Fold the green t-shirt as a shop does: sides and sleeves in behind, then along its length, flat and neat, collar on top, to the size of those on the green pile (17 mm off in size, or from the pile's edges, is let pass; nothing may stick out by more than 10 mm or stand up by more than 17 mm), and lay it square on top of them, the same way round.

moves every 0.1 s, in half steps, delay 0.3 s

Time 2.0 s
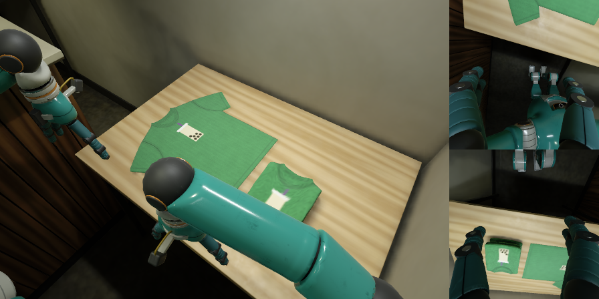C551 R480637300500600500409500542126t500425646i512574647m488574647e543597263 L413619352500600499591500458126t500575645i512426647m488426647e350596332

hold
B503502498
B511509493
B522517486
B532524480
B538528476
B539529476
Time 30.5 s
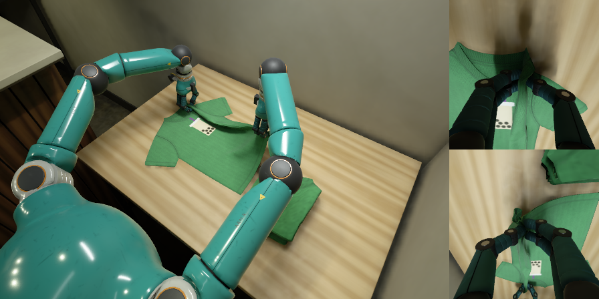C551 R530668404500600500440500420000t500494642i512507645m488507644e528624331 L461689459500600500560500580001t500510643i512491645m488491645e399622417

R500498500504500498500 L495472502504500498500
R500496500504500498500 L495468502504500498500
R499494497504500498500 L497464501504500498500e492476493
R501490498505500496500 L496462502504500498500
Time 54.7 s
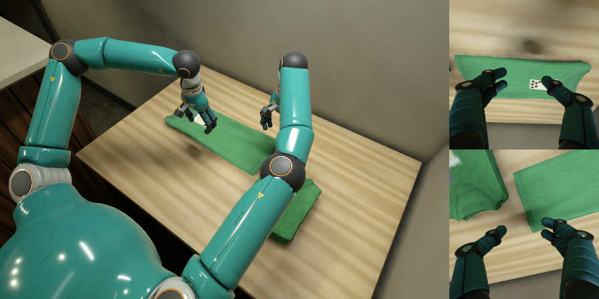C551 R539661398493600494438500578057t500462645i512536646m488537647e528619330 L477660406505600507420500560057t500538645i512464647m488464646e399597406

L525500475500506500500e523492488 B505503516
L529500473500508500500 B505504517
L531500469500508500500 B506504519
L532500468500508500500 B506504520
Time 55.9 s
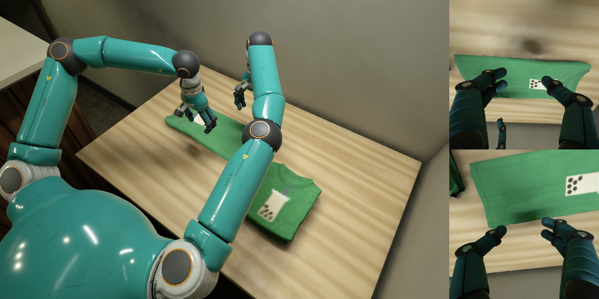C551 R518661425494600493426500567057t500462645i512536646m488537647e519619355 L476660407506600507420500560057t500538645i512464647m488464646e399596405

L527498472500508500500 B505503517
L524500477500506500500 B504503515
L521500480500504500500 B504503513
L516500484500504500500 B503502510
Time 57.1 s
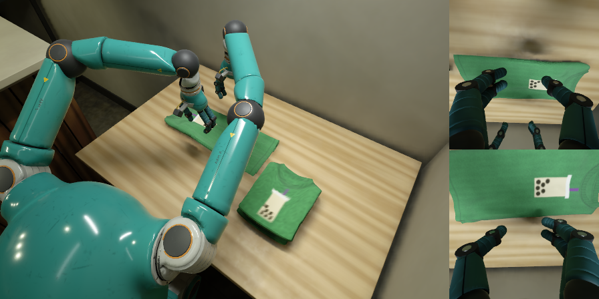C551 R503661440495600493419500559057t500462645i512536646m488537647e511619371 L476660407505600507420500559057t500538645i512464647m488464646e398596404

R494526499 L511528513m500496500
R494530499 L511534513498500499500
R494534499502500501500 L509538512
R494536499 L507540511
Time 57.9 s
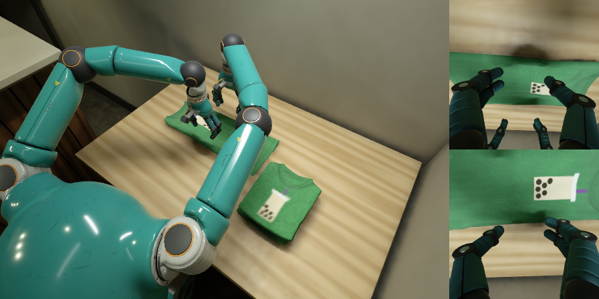C551 R501671439495600494419500559067t500457645i512541646m488542647e516623370 L479671411505600506420501559067t500543645i512458647m488458646e402602406

R500536500502502501500 L501536503
R500534500e511512497 L501534503
R500530500e507506499 L502530501
R498524499 L500524500
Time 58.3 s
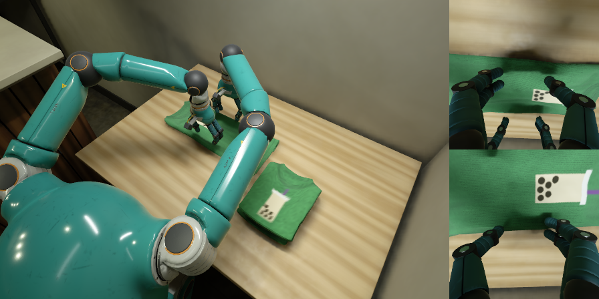C551 R500681439495600494419499559067t500457645i512541646m488542647e518628370 L480681412506600505420501559067t500543645i512458647m488458646e403607408

R500518500 L500518500499502497500
R500512500 L500512500
R500510500 L500510500500500500500
R500508500 L500506500
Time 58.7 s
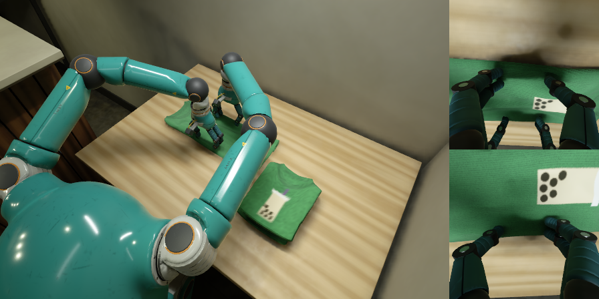C551 R500687439494600494420499560067t500457645i512541646m488542647e520630369 L480686412506600505420502560067t500543645i512458647m488458646e404610409

R500506500 L500506500
hold
hold
hold
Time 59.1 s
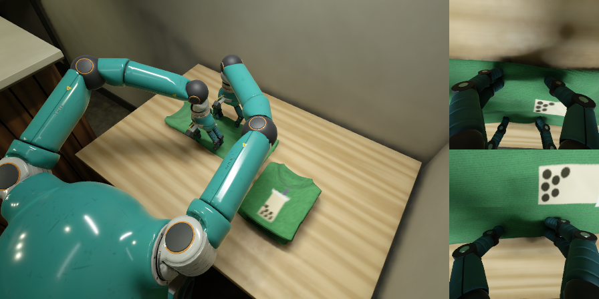C551 R500688439494600494420499560067t500457645i512541646m488542647e520631369 L480688412506600505420502560067t500543645i512458647m488458646e404611410

R500504500t500499500m500501500 L500504500
Rt500501500i500499500m500499500 L500506500
R500504500t500506500i500496500m500496500 Lt500494500i500504500m500504500
Rt500511499i500492499m500492499 Lt500489499i500508499m500508500
Rt500514498i500490499m500490499 Lt500485498i500511499m500511499
Ri500491499m500490499 Lt500486498i500511499m500511499
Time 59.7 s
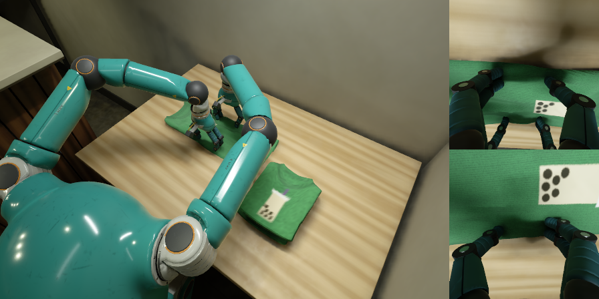C551 R500689439494600494420499560067t500457645i512541646m488541647e520631369 L480689412507600505420502560068t500543645i512458647m488458646e404611410

Rt500507500i500493500 Li500508499m500508499
Lt500496500i500506500m500505500
Rt500499501i500499501m500499501 Lt500501501i500502500m500501500
Rt500495501i500504501m500503501 Lt500507502i500497501m500496501
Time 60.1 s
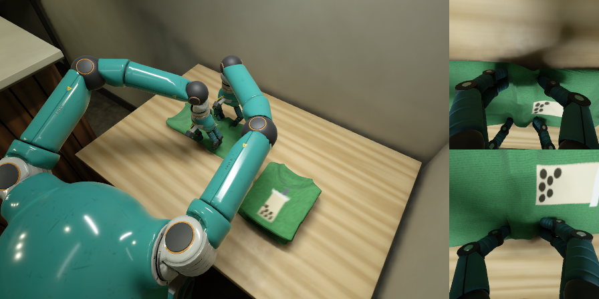C551 R500689439494600494420499560048t500468644i512533646m488534646e520631369 L480689412506600505420502560048t500532644i512466646m488466646e404611410

Rt500492501i500506501m500505501 Lt500510502i500494501m500493501
Rt500492501m500505500 Lt500510501i500494501
Rt500493501m500505500 Lt500508501i500494501
Rt500494501i500502500m500504501 Lt500506500i500495500
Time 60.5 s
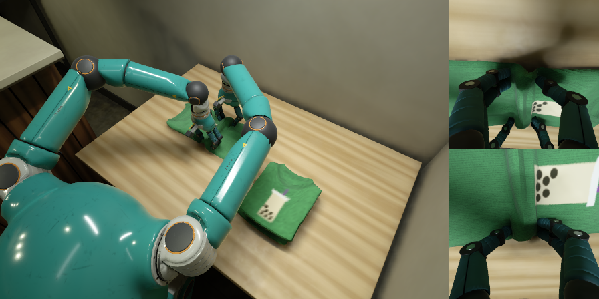C551 R500689439494600494420499560043t500470645i512531646m488531646e520631369 L480689412507600505420502560042t500529645i512470646m488470646e404611410

Rm500503501 Lt500505500i500496500
Rt500499500i500499500m500501500 Lt500501500i500499500m500501500
Rt500506499i500495499m500496499 Lt500493500i500505500m500504500
Rt500511498i500492499m500492499 Lt500488498i500509499m500508499
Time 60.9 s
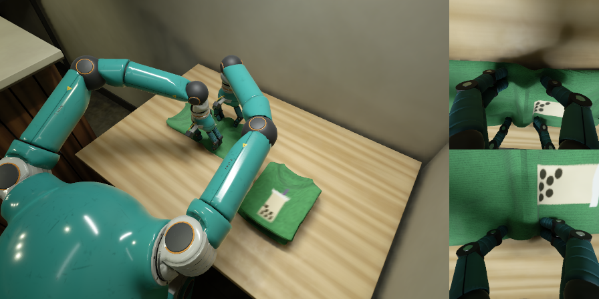C551 R500689439494600494420499560054t500463646i512534647m488536647e520631369 L480689412506600505420502560055t500537645i512465646m488465647e404611410

Rt500515497i500490498m500489498 Lt500485497i500511498m500510498
Rt500513498i500490499m500490499 Lt500487497i500511498m500510498
Rt500508499m500492499 Lt500492499i500508499m500507499
Rt500503500m500496500 Lt500497500i500504500m500504500
Rt500499501i500500501m500499501 Lt500502502i500500501m500500501
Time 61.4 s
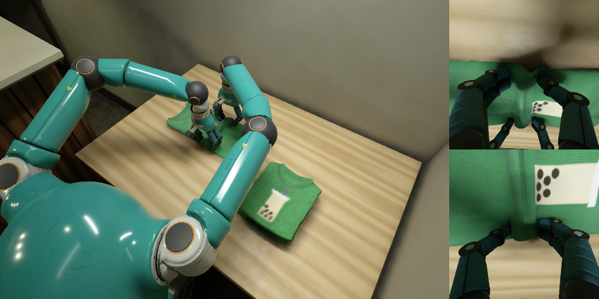C551 R500689439494600494420499560039t500472644i512528646m488529646e520631369 L480689412506600505420502560039t500528644i512471645m488472646e404611410

Rt500494502i500504501m500503501 Lt500506502i500496501m500496501
Rt500492502i500506501m500505501 Lt500508503i500494502m500494502
Rt500492502i500506501m500505501 Lt500508502
Rt500493502m500505502 Lt500507502i500495502
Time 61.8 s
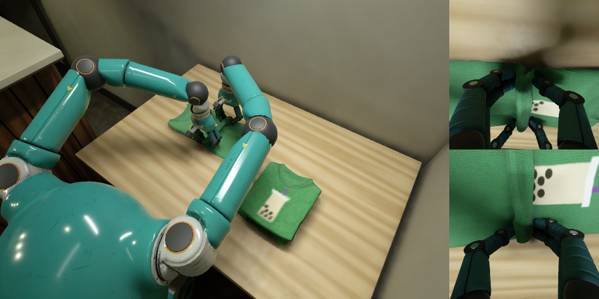C551 R500689439494600494420499560027t500479643i512522646m488523645e520631369 L480689412506600505420502560027t500522643i512477645m488477645e404611410

Rt500494501m500504501 Lt500506501i500496501m500498500
Rm500504501
Rt500499500i500499500m500501500 Lt500501500i500499500m500501500
Rt500506499i500496499m500495499 Lt500494499i500504499m500504499
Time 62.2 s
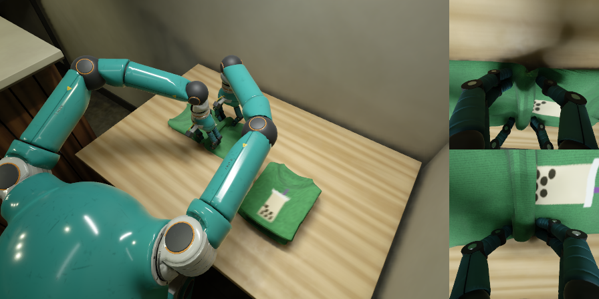C551 R500689439494600494420499560038t500472645i512528646m488527646e520631369 L480689412507600505420502560038t500528645i512473646m488473647e404611410

Rt500512497i500492498m500491498 Lt500489497i500508498m500508498
Rt500514497i500490498m500489498 Lt500485496i500511497m500511497
Rt500512497i500491498m500491498 Li500509498m500509498
Rt500508498i500493499m500493499 Lt500492498i500507499m500507499
Rt500503500i500496500m500496500 Lt500498500i500504500m500503500
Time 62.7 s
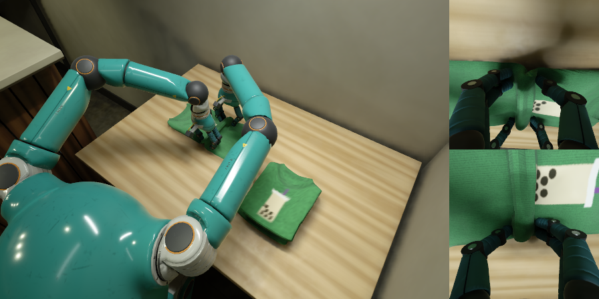C551 R500689439494600494420499560033t500475644i512525646m488525646e520631369 L480689412506600505420502560033t500525645i512475646m488475646e404611410

Rt500500501i500499501m500499501 Lt500501502i500501501m500500501
Rt500498502 Lt500503502
Ri500501501m500501501 Lt500503502i500499501m500499501
Rt500498502 Li500499501m500499501
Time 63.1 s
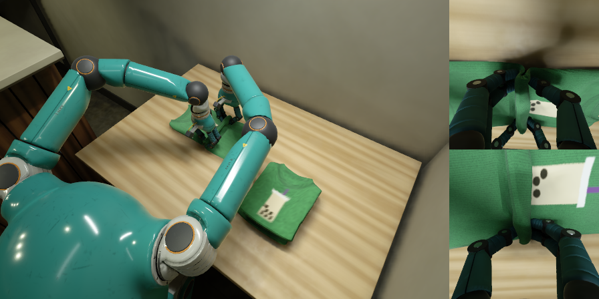C551 R500689439494600494420499560015t500485643i512517645m488517645e520631369 L480689412506600505420502560015t500516643i512483645m488484645e404611410

Rt500498501 Lt500502501
Rm500501501 Lt500502501i500499501m500499501
hold
Rt500498501 Lt500502501
Li500499501
Rt500498501i500501501m500502501 Lt500502501i500498501m500499501
Rt500497501i500502501m500503501 Lt500503501i500497501m500498501
Rt500496501i500503501m500504501 Lt500504501m500497501
Li500497501m500497500
Rt500496501i500502500 Lt500504501i500497501m500497500
Rt500499500i500499500m500501500 Lt500499501i500501501m500502500
Rt500504499i500495499m500496499 Lt500496499i500503499m500505499
Rt500510497i500492498m500493498 Lt500491497i500507498m500508498
Rt500512496i500490497m500490497 Lt500487495i500510496m500511496
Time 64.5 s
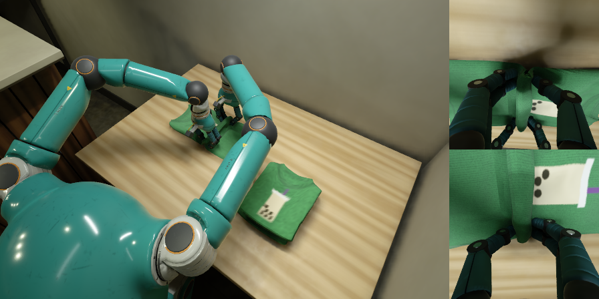C551 R500689439494600494420499560023t500480645i512520647m488520646e520631369 L480689412507600505420502560023t500521645i512481646m488480647e404611410

Rt500510496i500492497 Li500508497m500509497
Rt500508498i500493498m500493499 Li500506498
Rt500507498m500495499 Lt500494498i500505499m500505499
Ri500494499m500495499
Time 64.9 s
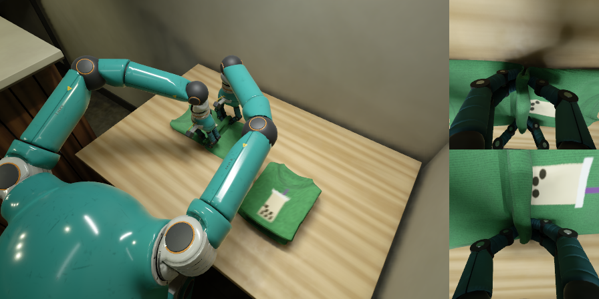C551 R500689439494600494420499560008t500488643i512513645m488513644e520631369 L480689412506600505420502560007t500512642i512488644m488488644e404611410

Rt500508497m500494498 Li500505499m500505499
Ri500493498 Li500506499m500506499
Rm500494498 Lt500493498
Li500506498m500506498
Rm500494498 Lt500492497i500506498m500506498
Li500507498m500507498
Lt500492497
hold
Lt500491497
Li500507497m500507497
Li500508497
Lt500491496
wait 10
R502500501
R501496503 L500496500501500503500
R499492502498500499500m500494498 L500490500502500504500
R500488500 L502486501
